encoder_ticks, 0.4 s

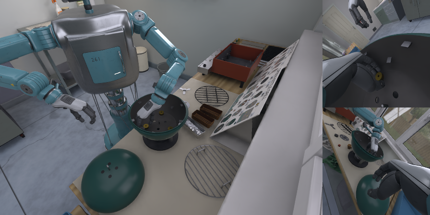R joints 105 54 -108 113 88 -35 3, 479 -139 1003, 6 8 -99, 54 84 10, 33, tips 15 23 124, 23 71 125, 7 71 125. L joints 57 30 -52 84 79 -67 -38, 524 99 907, 0 -6 -100, -26 96 -6, 29, tips 15 -25 124, 24 -68 125, 6 -70 126. Torso joints 325. Base. Camera 1033 8 1492, -69 23 -68, 37 93 -5
3245,2662,816,3339,3055,1651,2077,33,15,23,124,23,71,125,7,71,125,2699,2393,1453,3008,2950,1284,1618,29,15,-25,124,24,-68,125,6,-70,126,325,0,0,2048

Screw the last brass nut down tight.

3244,2662,815,3338,3054,1651,2077,33,15,23,124,23,71,125,7,71,125,2586,2371,1500,3233,2451,1209,2369,32,15,-23,124,24,-70,125,7,-71,126,325,0,0,2048
